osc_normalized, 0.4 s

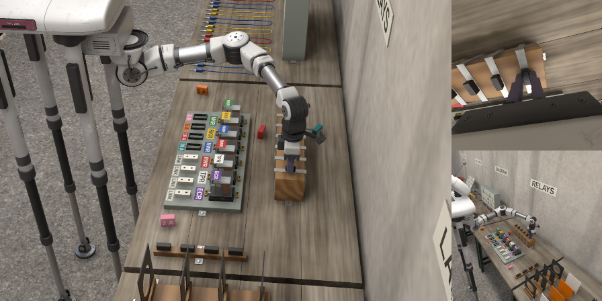R 785 -250 114, -1 0 -100, 0 -100 0, 16. Base. Camera 731 -1653 1312, -8 77 -63, 100 10 -1

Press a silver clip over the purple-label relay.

[0.000, 0.000, 0.090, 0.000, 0.000, 0.000, 1.00, 0.000, 0.000, 0.000]
